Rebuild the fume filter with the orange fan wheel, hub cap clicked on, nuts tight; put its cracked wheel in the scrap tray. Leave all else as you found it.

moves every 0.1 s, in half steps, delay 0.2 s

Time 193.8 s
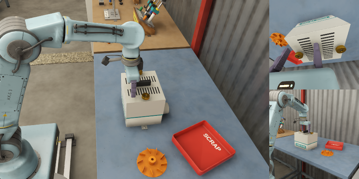C543 R497635408500600500485500599072e424571374

hold
R500496500
R500490500
R500482500
R500472500
R500472500
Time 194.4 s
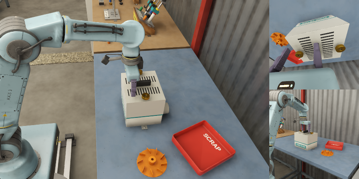C543 R497633408500600500485500599072e424571374

R500478500
R500488500
hold
hold
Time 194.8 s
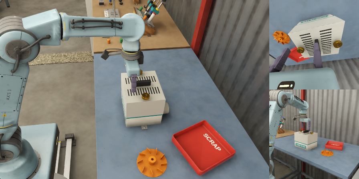C543 R497628408500600500485500599072e423571374

hold
B500505500
B500518500
B500533500
B500544501
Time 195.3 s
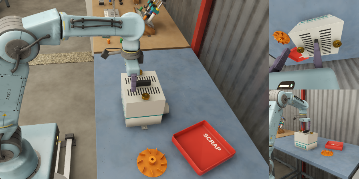C543 R497628411500600500485500599072e423571377

B499546501
B499540500
B500526500
B500510500
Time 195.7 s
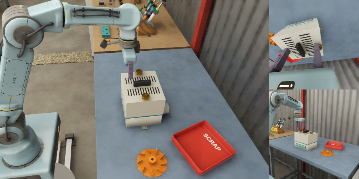C543 R493628432500600500485500599072e420571396

hold
hold
hold
hold
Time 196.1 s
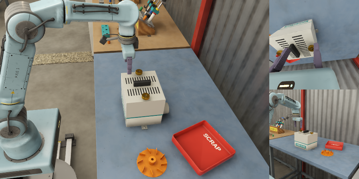C543 R493628433500600500485500599072e419571398

hold
R504498491500506500500
R510498480500516500500
R517496470500542500500
R519496467500568500470
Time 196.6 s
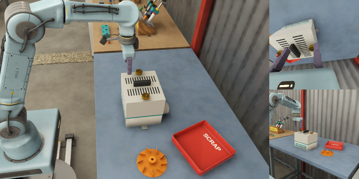C543 R494628431500600500488500599072e420571398

R519496467500588500500
R520498470500598500500
R521498468500602500500
R523496465500604500500
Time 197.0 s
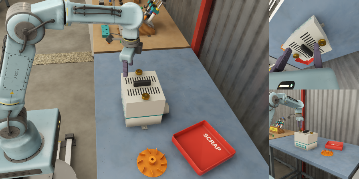C543 R498627424501600500542500591055e421571398

R524496463500604500500
R523498465500602500500
R522498462500604500500
R522496459500604500500
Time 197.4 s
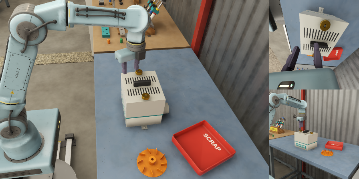C543 R502626417500600500594500534042e423573399

R518496457500602500500
R515498455502602501500
R513498454500604500500
R512498453500604500500
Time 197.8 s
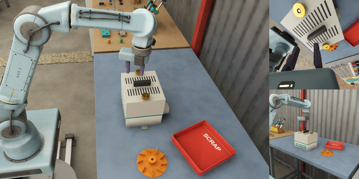C543 R507626408500600500590500457042e426574400

R508500455500602500500
R507502457500600500500
R506504458500592500500
R504508460500580500500
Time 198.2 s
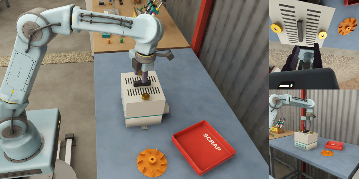C543 R509626397500600500533500406042e428575401

R503512469500552500500
R503516481498524499500
R504512491498508499500
hold
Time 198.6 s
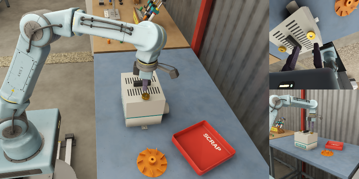C543 R510628390500600501483501401042e430576402

hold
hold
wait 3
R499510497
R499524497
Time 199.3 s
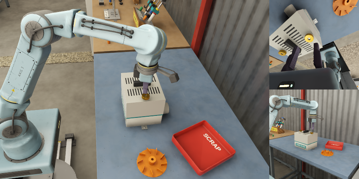C543 R510629389500600500482500402042e430577402

R501540498
R502548497
R502540497
R500526500
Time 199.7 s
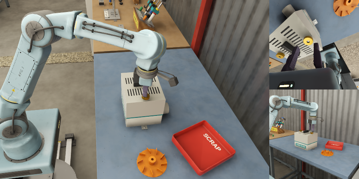C543 R510635388500600500482500402042e431577403

R501514506
R502504508
hold
hold
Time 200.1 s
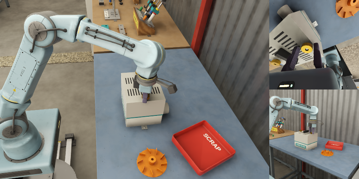C543 R511640389500600500482500402042e431578404

R500500500
R500500500502500501460
R500500500502500501460
R500500500500500500460
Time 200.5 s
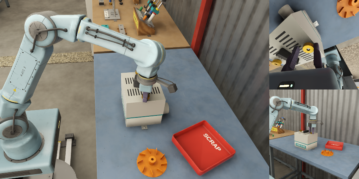C543 R511640389500600500482500402042e431578404

R499500502500500500467
hold
hold
hold
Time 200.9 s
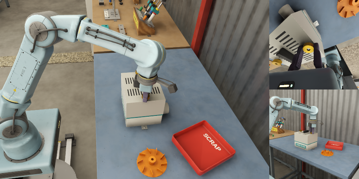C543 R511640390500600501482501402028e431578404

hold
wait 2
R503500499500484500500
R504500500500462500500
R507500500500440500500
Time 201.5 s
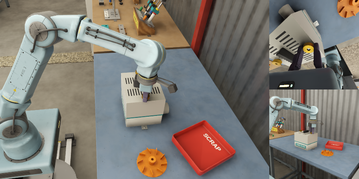C543 R511640390500600501486501401028e432578403

R509500501500422500500
R509500504500406500500
R510500507500400500500
R508500510500394500500
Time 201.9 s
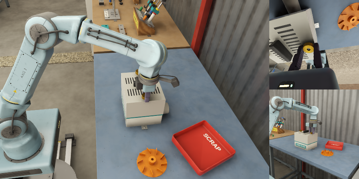C543 R513640390500600500533500405028e433578400

R507500512501394498500
R504500512501390498500
R500500514500388500500
R497500515500390500500
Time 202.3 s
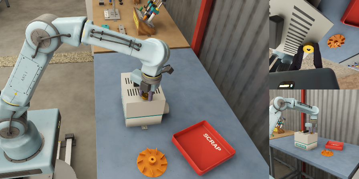C543 R515640392500600500595500468028e434578395

R496500514500392500500
R492500512502394501500
R491500511503394499500
R489500510503404499500
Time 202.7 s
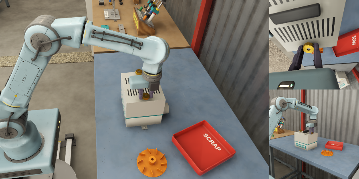C543 R515640395500600500592500540028e434577392

R492500505500444500500
hold
hold
R497500501500494500500
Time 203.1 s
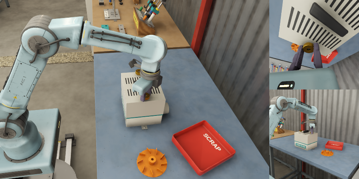C543 R513640396500600500557500582028e433577389

R492500502500456500500
R488500504503416499500
R486500503503400499500
R486500500503396499500
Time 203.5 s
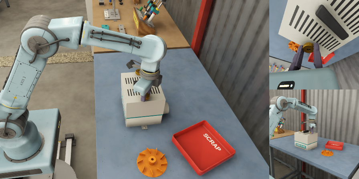C543 R513640396500600500535500594028e433576388

R485500497503396499500
R487500494503396499500
R488500492503398499500
R489500491502400501500
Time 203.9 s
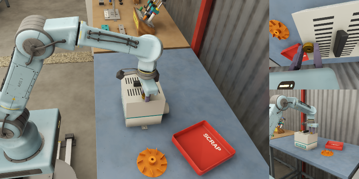C543 R510640396500600499448501586028e431575384

R492500490502398501500
R493500488502398501500
R496500488502398501500
R499500487502400501500
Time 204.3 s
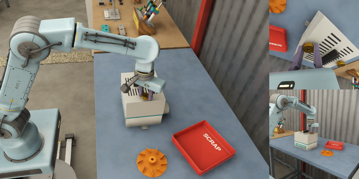C543 R508640394500600499403500525028e429574380

R501500487502398501500
R503500488502396501500
R505500489502396501500
R507500490502408501511
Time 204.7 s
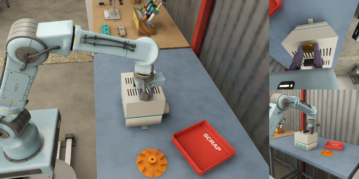C543 R508640392501600500409500459028e430575375

R503500495502446501500
hold
R500502500
hold
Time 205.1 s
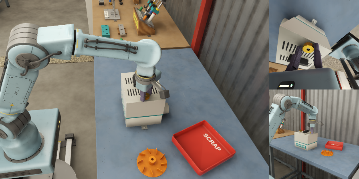C543 R509640390500600500443500418039e431575372

hold
R499500502500508500500
R493500503499544502500
R490498505499582502500
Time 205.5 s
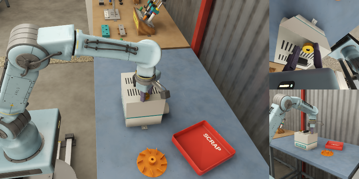C543 R509640390500600500441500419039e431575372

R489500510500598500500
R492500512500598500500
R496498514497596501500
R499500516497598501500
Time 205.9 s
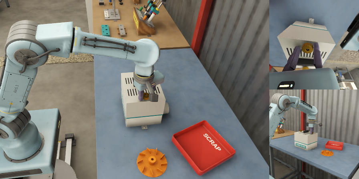C543 R507640392500600501406500465039e429574377

R502500516500598500500
R505500515500600500500
R507500514500600500500
R510502514500600500500
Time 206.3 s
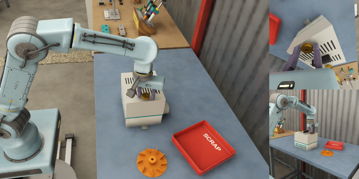C543 R507640395500600500408500539039e429574381

R513500509499602502500
R513500506499602502500
R514500504499606502500
R515500503500606500500
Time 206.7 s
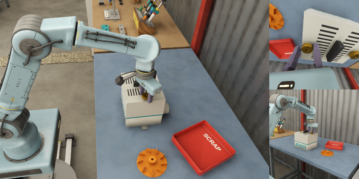C543 R510640397500600500461500592039e431575386

R517502499500606500500
R516500494499608502500
R515500491499610502500e512508510
R514500490500610500500
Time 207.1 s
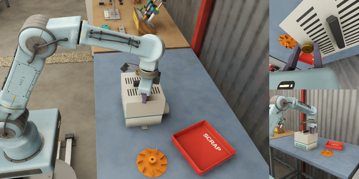C543 R513640397500600501540500592039e433577390

R509502487500612500500
R507500485499610502500
R504498483499612502500
R499500483500612500500
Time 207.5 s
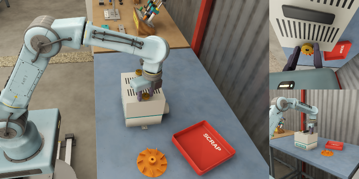C543 R515640395500600500595500531039e435578393

R496502483500612500500
R494500484500612500500
R489500488499610502500
R487500491499608502500
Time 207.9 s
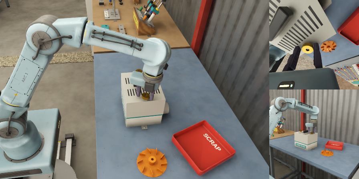C543 R515640391500600501586501448039e435578397

R489500495500592500461
R494500498498548499500
hold
hold
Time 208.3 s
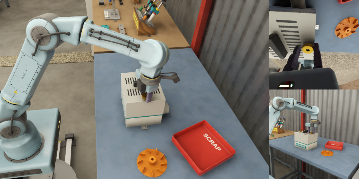C543 R513640389500600500530500405033e433578401

R499500497500500500500
hold
R503502499500482500500
R505502503500438500500
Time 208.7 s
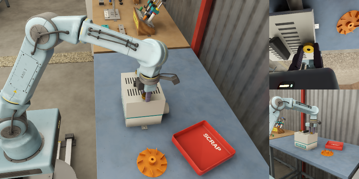C543 R513640390500600500528500404028e433578401

R509502508500402500500
R508502510500392500500
R507502512500388500500
R504500512502390501500
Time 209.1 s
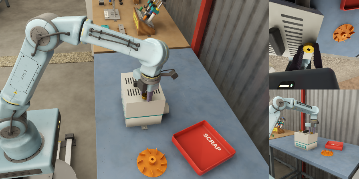C543 R514640391500600500571500430028e434578397

R501500513502390501500
R499500513503390499500
R496500514502392501500
R494502513502394501500
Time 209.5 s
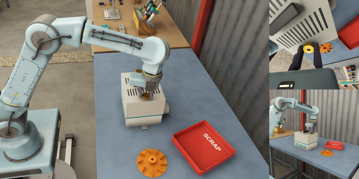C543 R515640394500600500599500516028e434577393

R491502511502394501500
R490502508500394500500
R488502507500396500500
R488500504502392501500
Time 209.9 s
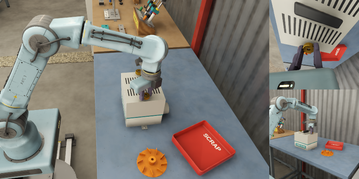C543 R513640396500600500557500582028e433576390

R487500501502392501500
R487500499501394498500
R488500497503394499500
R489500495503396499500
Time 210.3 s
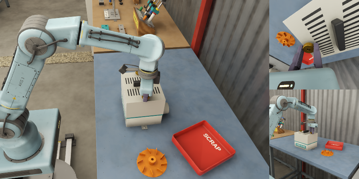C543 R511640397499600500489500599028e431575386

R491500492503396499500
R492500490502398501500
R495500490502400501500
R496500488502398501500
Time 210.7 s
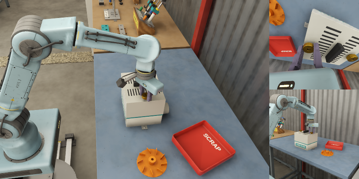C543 R509639395500600499421500561028e430574381

R499500487502396501500
R500500488502398501500
R503500488502398501500
R505500489502398501500
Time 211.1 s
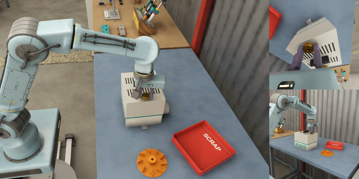C543 R508639393500600499401500489028e429574377

R508500491502398501500
R507500493502420501511
R502500497502462501500
hold
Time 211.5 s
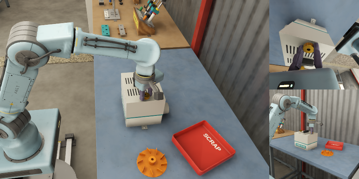C543 R509639390500600500435500424028e431575373

hold
hold
hold
R493500503500544500500
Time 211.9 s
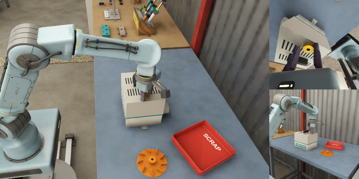C543 R509639390500600500443500418039e431575372

R487500506499586502500
R487500508499600502500
R492502512500598500500
R496500514498598499500
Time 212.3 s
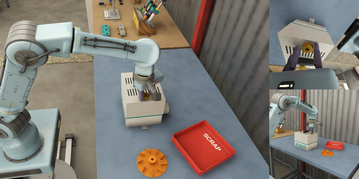C543 R507640391499600501406500465039e429574375

R499500516497598501500
R502500516499598502500
R505500515500598500500
R507500514500602500500
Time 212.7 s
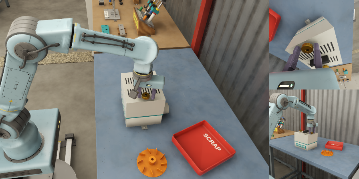C543 R507640394500600500404500529039e429574380

R511500512500602500500
R513500509499602502500
R513500509499604502500
R516500505500602500500
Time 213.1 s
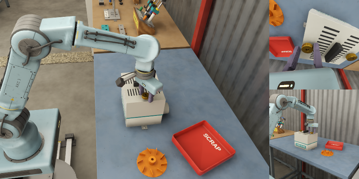C543 R509639397500600500453500588039e430574385

R515500503500606500500e512508510
R516502498499608502500
R516502494499608502500
R515500491500610500500
